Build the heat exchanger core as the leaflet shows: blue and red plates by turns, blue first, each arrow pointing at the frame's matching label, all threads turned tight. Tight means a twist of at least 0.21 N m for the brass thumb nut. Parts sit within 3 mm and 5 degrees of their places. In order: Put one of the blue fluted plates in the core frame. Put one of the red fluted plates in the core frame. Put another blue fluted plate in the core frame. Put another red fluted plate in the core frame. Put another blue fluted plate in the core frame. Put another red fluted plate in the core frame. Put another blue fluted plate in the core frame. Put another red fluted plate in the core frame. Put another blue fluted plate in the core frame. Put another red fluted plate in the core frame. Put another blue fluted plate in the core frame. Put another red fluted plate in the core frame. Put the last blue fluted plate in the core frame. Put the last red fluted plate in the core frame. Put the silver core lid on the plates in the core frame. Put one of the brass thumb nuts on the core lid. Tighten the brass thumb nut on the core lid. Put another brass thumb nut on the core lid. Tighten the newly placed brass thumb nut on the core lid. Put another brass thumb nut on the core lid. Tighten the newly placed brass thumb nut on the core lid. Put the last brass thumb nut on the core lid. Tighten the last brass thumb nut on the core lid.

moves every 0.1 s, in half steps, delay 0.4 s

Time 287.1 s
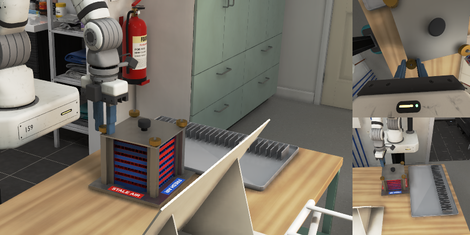C520 R461625558501600499565499424027e413498599

R496502501502618500500
R496502501502618500500
R496502501502618500500
R496502501502616500500
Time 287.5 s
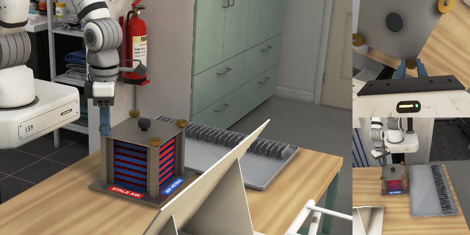C520 R461625558501600499487499401027e413498599

R496500501502616500500
R498500502502618500500
R497500504502618500500
R497500504502618500500
